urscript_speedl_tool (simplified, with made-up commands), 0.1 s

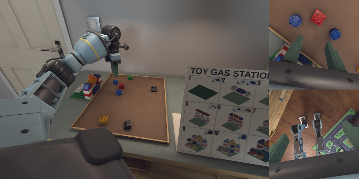R 249 246 -69, 0 100 0, 60 0 -80, 110. L -114 311 623, -1 100 -1, 40 -1 -91, 46. Base. Head 53 34. Camera 424, 0 57 82, 100 0 0

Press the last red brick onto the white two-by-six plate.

right: speedl(in_tool([0.000, 0.000, 0.000, 0.00, 0.00, 0.00]), a=5)
right: rq_move(0)
left: speedl(in_tool([0.085, -0.002, 0.121, -0.03, -0.03, 0.86]), a=5)
left: rq_move(149)
set_base([0.000, 0.000, 0.00])
set_head([0.00, 0.00])
